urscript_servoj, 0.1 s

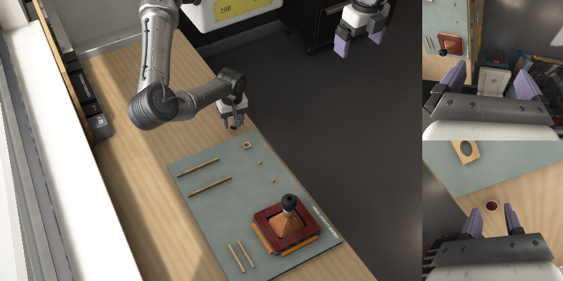R joints 73 32 -127 135 -135 71 125, 239 -130 46, 0 0 -100, -16 -99 0, 44. L joints 107 29 -88 99 107 -98 72, 497 92 443, 0 0 -100, 0 100 0, 94. Torso joints 463. Camera 1130 -570 1096, -61 24 -75, 44 90 -7
servoj([1.2714, 0.5505, -2.2234, 2.3529, -2.3616, 1.2452, 2.1850]) # right
rq_move(137) # right
servoj([1.8752, 0.5039, -1.5395, 1.7292, 1.8642, -1.7020, 1.2491]) # left
rq_move(0) # left
set_torso([0.463])

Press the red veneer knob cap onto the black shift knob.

servoj([1.2030, 0.5614, -2.2048, 2.2980, -2.4002, 1.2411, 2.1467]) # right
servoj([1.8757, 0.5030, -1.5391, 1.7283, 1.8647, -1.7021, 1.2492]) # left
